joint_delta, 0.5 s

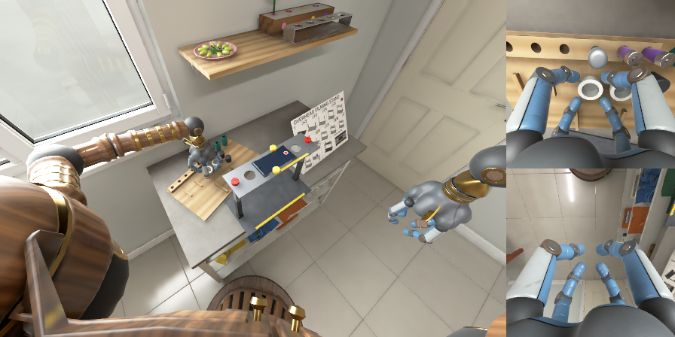R joints 91 84 -90 139 86 -95 47, 426 -409 249, 0 0 -100, 100 2 0, 38, tips 0 -29 179, 28 0 179, 0 29 178, -28 0 179. L joints 64 74 -105 100 72 -78 -115, 639 373 41, 0 -1 -100, 91 41 0, 62, tips 0 41 179, 41 0 179, 0 -41 179, -41 0 179. Torso joints 434. Base. Camera 109 15 811, 60 13 -79, 21 -98 0

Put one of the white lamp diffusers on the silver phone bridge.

R500500500500500500500501t500500500i501500500m500499499r501500500 L500499500500499501501471t500489497i487500497m500515497r514500497 B500500500
